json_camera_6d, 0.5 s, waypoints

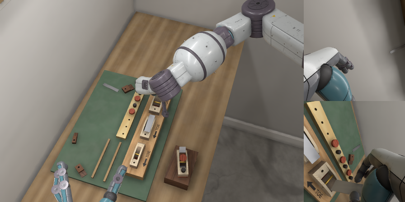R 18 -57 1270, 38 -6 92, -92 -13 37, 13, tips 24 34 134, 26 80 136, 9 56 79. L -143 166 744, 5 -90 43, 100 4 -3, 119, tips 22 14 152, 30 -130 154, 6 -130 154. Base. Camera 1130, 1 -58 -81
{"right": {"position": [0.018, -0.057, 1.270], "rotation": [-0.096, 0.990, 0.102, -0.919, -0.127, 0.373], "gripper": 0.013, "thumb": [0.024, 0.034, 0.134], "index": [0.026, 0.080, 0.136], "middle": [0.009, 0.056, 0.079]}, "left": {"position": [-0.143, 0.166, 0.744], "rotation": [-0.007, -0.435, -0.900, 0.999, 0.041, -0.027], "gripper": 0.119, "thumb": [0.022, 0.014, 0.152], "index": [0.030, -0.130, 0.154], "middle": [0.006, -0.130, 0.154]}, "base": [0.000, 0.000, 0.000]}

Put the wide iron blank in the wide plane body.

{"right": {"position": [0.015, -0.054, 1.273], "rotation": [-0.098, 0.990, 0.101, -0.920, -0.129, 0.370], "gripper": 0.000, "thumb": [0.025, 0.042, 0.130], "index": [0.028, 0.070, 0.131], "middle": [0.009, 0.055, 0.080]}, "left": {"position": [-0.143, 0.166, 0.744], "rotation": [-0.007, -0.435, -0.900, 0.999, 0.041, -0.027], "gripper": 0.119, "thumb": [0.022, 0.014, 0.152], "index": [0.030, -0.130, 0.154], "middle": [0.006, -0.130, 0.154]}, "base": [0.000, 0.000, 0.000]}
